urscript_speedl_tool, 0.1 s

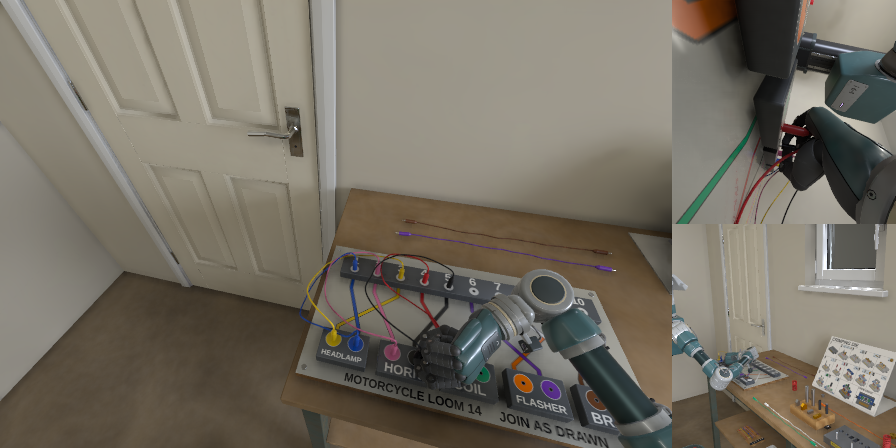R 129 498 202, -84 47 26, -34 -8 -94, 0, tips 13 40 104, 18 58 110, 7 45 62, -10 43 56, -22 42 51. Base. Camera 1390, 0 69 72, 100 0 0

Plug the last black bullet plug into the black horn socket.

speedl(in_tool([0.000, 0.000, 0.000, 0.00, 0.00, 0.00]), a=5)
rq_move(254)
set_thumb([0.000, 0.000, 0.000])
set_index([0.000, 0.000, 0.000])
set_middle([0.000, 0.000, 0.000])
set_ring([0.000, 0.000, 0.000])
set_little([0.000, 0.000, 0.000])
set_base([0.000, 0.000, 0.00])
